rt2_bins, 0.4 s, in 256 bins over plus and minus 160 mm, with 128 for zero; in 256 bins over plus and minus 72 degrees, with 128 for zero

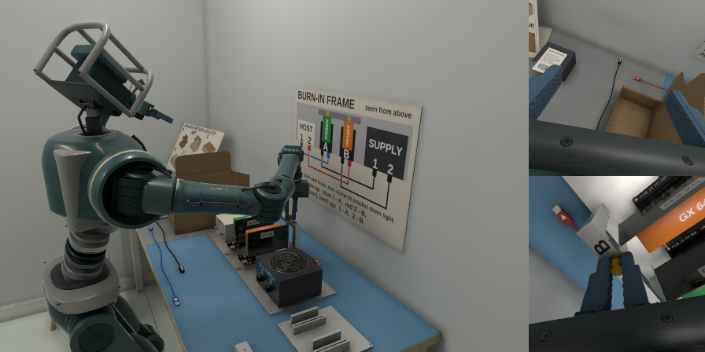R 564 -162 158, -1 0 -100, -83 56 0, 12. L 365 394 429, 86 2 -51, 3 -100 1, 110. Base. Camera -177 -1036 669, 56 77 -31, 81 -59 0

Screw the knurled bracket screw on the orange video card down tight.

0 129 128 128 128 128 128 193 128 128 128 128 128 128 0 128 128 128
